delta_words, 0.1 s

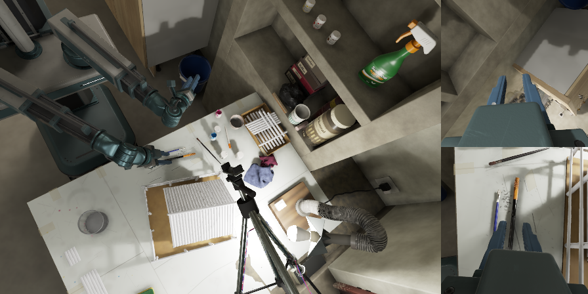R 2 1030 273, 57 80 19, 32 0 -95, 26. L 87 912 593, 34 30 89, -74 67 6, 26. Camera 1075, 21 93 31, 98 -22 0

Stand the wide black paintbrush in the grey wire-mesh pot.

R down 7 tipaway 0 L down 7
